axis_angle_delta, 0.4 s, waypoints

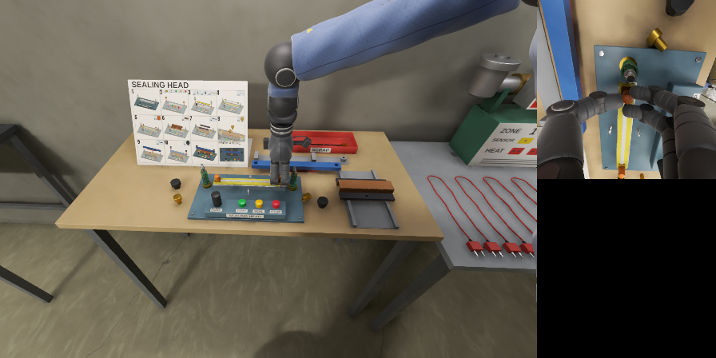R 680 -82 51, 0 0 -100, -99 12 0, 2, tips 0 -15 158, 15 13 160, -15 4 157. Base. Head -4 43. Camera 139 -10 572, 72 -5 -69, -7 -100 0

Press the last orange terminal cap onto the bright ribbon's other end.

position: 0.1 0.0 -0.2; gripper: 0.0; thumb: 0.0 0.5 -0.2; index: 0.0 -0.8 -0.4; middle: 0.0 0.1 -0.1
base: 0.0 0.0 0.0
